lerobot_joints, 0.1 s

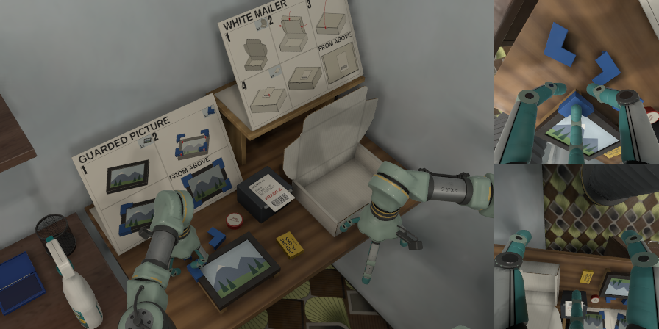R joints 99 27 -84 102 -122 121 125, 471 -97 1043, 0 0 -100, 0 100 0, 142, tips 0 -82 147, 71 41 147, -71 41 147. L joints 80 38 -75 64 -138 115 -7, 610 331 916, 1 -1 -100, 99 12 0, 35, tips 0 27 147, 23 -13 147, -19 -12 143. Torso joints 357. Base. Camera -89 325 2056, 65 -15 -75, -23 -97 0
{"right_j1.pos": 98.9, "right_j2.pos": 26.9, "right_j3.pos": -84.1, "right_j4.pos": 102.0, "right_j5.pos": -121.8, "right_j6.pos": 121.2, "right_j7.pos": 124.6, "right_grip.pos": 100, "right_thumb_x.pos": 0.0, "right_thumb_y.pos": -81.8, "right_thumb_z.pos": 146.7, "right_index_x.pos": 70.7, "right_index_y.pos": 40.8, "right_index_z.pos": 146.7, "right_middle_x.pos": -70.7, "right_middle_y.pos": 40.8, "right_middle_z.pos": 146.7, "left_j1.pos": 80.2, "left_j2.pos": 38.5, "left_j3.pos": -75.0, "left_j4.pos": 63.8, "left_j5.pos": -138.3, "left_j6.pos": 114.9, "left_j7.pos": -7.0, "left_grip.pos": 25, "left_thumb_x.pos": 0.0, "left_thumb_y.pos": 26.7, "left_thumb_z.pos": 146.6, "left_index_x.pos": 23.3, "left_index_y.pos": -13.1, "left_index_z.pos": 146.7, "left_middle_x.pos": -19.5, "left_middle_y.pos": -12.2, "left_middle_z.pos": 142.5, "t1.pos": 356.9, "forward.pos": 0.0, "left.pos": 0.0, "turn_left.pos": 0.0}

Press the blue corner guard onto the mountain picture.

{"right_j1.pos": 99.0, "right_j2.pos": 26.6, "right_j3.pos": -84.3, "right_j4.pos": 101.4, "right_j5.pos": -121.8, "right_j6.pos": 121.2, "right_j7.pos": 124.3, "right_grip.pos": 100, "right_thumb_x.pos": 0.0, "right_thumb_y.pos": -81.8, "right_thumb_z.pos": 146.7, "right_index_x.pos": 70.7, "right_index_y.pos": 40.8, "right_index_z.pos": 146.8, "right_middle_x.pos": -70.7, "right_middle_y.pos": 40.8, "right_middle_z.pos": 146.8, "left_j1.pos": 79.1, "left_j2.pos": 37.9, "left_j3.pos": -75.4, "left_j4.pos": 62.5, "left_j5.pos": -138.7, "left_j6.pos": 113.8, "left_j7.pos": -7.1, "left_grip.pos": 28, "left_thumb_x.pos": 0.0, "left_thumb_y.pos": 26.5, "left_thumb_z.pos": 146.5, "left_index_x.pos": 23.6, "left_index_y.pos": -13.0, "left_index_z.pos": 146.7, "left_middle_x.pos": -25.8, "left_middle_y.pos": -14.7, "left_middle_z.pos": 148.4, "t1.pos": 356.4, "forward.pos": 0.0, "left.pos": 0.1, "turn_left.pos": 0.0}
